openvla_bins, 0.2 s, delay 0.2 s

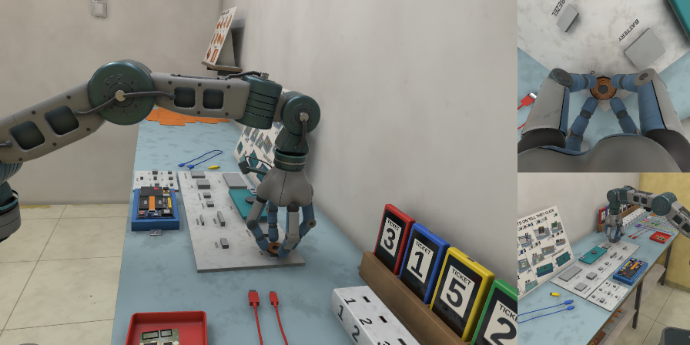R 40 139 726, -11 94 31, 96 1 29, 38, tips 0 -28 158, 28 0 158, 0 28 158, -28 0 158. Camera 389, 11 -94 -31

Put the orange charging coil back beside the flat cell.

128 128 128 128 128 128 43 128 128 128 128 128 128 128 128 128 128 128 128
